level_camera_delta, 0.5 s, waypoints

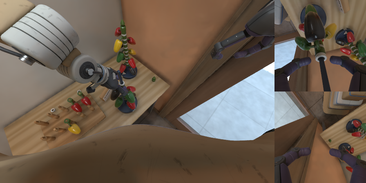R 264 219 223, -1 99 15, -100 0 -9, 39, tips 0 -28 130, 0 27 131. L -69 388 237, 30 89 35, -55 -13 82, 40, tips 0 29 130, 0 -27 130. Base. Camera 1437, 0 89 45, 100 0 0

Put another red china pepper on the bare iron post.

R500500500500500500501t500500500i500501500 L428479513497469501501t500500500i500499500
